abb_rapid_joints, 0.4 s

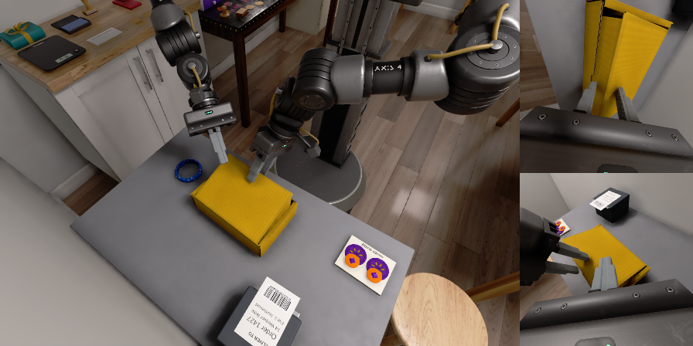R joints 77 28 -116 89 -2 -11 -98, 628 -42 150, 46 68 -57, 84 -55 3, 0. L joints 69 14 -92 87 -56 -41 50, 592 31 102, 46 -19 -87, 87 -10 48, 35. Torso joints 843. Base. Camera 895 260 640, -47 -34 -82, -57 82 -2
T_ROB_R: MoveAbsJ [77.1,27.8,-115.8,89.3,-1.6,-10.7,-98.4], vmax, fine, tool0;
T_ROB_R: g_MoveTo 0.0;
T_ROB_L: MoveAbsJ [68.8,13.9,-91.9,86.5,-56.4,-40.7,49.9], vmax, fine, tool0;
T_ROB_L: g_MoveTo 35.4;
Set_torso [843.3];
Set_base [0.0,0.0,0.0];

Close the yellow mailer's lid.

T_ROB_R: MoveAbsJ [77.4,24.9,-117.1,85.9,-6.8,-5.9,-97.1], vmax, fine, tool0;
T_ROB_L: MoveAbsJ [68.7,13.8,-91.9,86.3,-56.3,-40.6,49.8], vmax, fine, tool0;
T_ROB_L: g_MoveTo 35.2;
Set_base [-0.2,0.0,0.0];
